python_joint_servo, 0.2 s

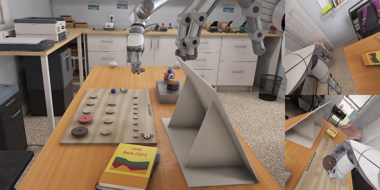R joints 88 90 -103 103 136 -43 -60, 571 -425 178, 1 -1 -100, 41 91 0, 49, tips 13 17 134, 26 83 136, 7 81 135, -12 47 60. L joints 62 65 -31 120 65 -98 57, 638 284 389, 0 0 -100, -100 0 0, 104, tips 9 10 133, 25 -112 135, 6 -113 135, -11 -113 131. Torso joints 653. Base. Camera 864 626 453, -27 -90 -34, -96 28 2
right.servo_j([1.544, 1.577, -1.798, 1.799, 2.371, -0.745, -1.055])
right.gripper.move(0.049)
right.move_thumb(0.013, 0.017, 0.134)
right.move_index(0.026, 0.083, 0.136)
right.move_middle(0.007, 0.081, 0.135)
right.move_ring(-0.012, 0.047, 0.060)
left.servo_j([1.079, 1.131, -0.536, 2.092, 1.142, -1.710, 0.999])
left.gripper.move(0.104)
left.move_thumb(0.009, 0.010, 0.133)
left.move_index(0.025, -0.112, 0.135)
left.move_middle(0.006, -0.113, 0.135)
left.move_ring(-0.011, -0.113, 0.131)
torso.move(0.653)
base.move(0.000, 0.000, 0.000)

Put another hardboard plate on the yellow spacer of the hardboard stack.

right.servo_j([1.549, 1.684, -1.777, 1.890, 2.402, -0.862, -1.180])
right.gripper.move(0.034)
right.move_thumb(0.014, 0.032, 0.132)
right.move_index(0.025, 0.074, 0.135)
right.move_middle(0.007, 0.074, 0.134)
left.servo_j([1.083, 1.130, -0.536, 2.090, 1.144, -1.713, 0.998])
torso.move(0.651)
